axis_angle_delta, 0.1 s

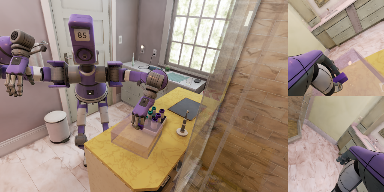R 420 -251 289, 0 0 -100, 99 -14 0, 96, tips 15 -12 123, 21 106 124, 4 106 125, -13 107 122. L 630 237 175, 0 0 -100, -72 70 0, 11, tips 15 -34 124, 24 -60 125, 6 -59 125, -10 -41 57. Base. Camera 1161 77 621, -84 28 -47, 27 96 8

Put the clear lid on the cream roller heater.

right position: 0.0 0.0 0.0
left position: -2.2 1.5 1.6; rotation: 0.01 -0.01 1.00 9.5; gripper: 0.0; thumb: 0.2 -1.7 -0.6; index: -0.1 0.7 -0.2; middle: 0.0 0.9 -0.4; ring: 0.0 -0.1 -0.2
base: 0.0 0.0 0.0
